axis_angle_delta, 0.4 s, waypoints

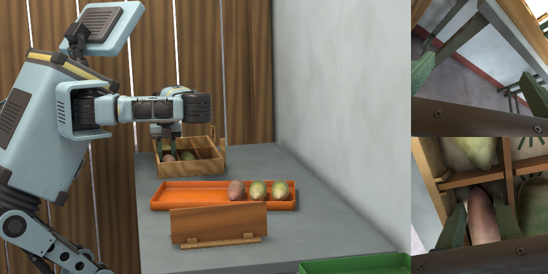R 401 -117 41, 1 3 -100, 93 -36 0, 35. L 199 264 -6, 77 -58 -27, -36 -75 56, 110. Base. Camera -596 -2115 585, 49 84 -21, 86 -51 -5

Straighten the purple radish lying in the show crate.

right position: 0.1 -0.1 0.0; rotation: -0.02 -0.04 -1.00 1.5; gripper: 2.4
left position: 0.0 0.0 0.0
base: 0.0 0.0 0.0
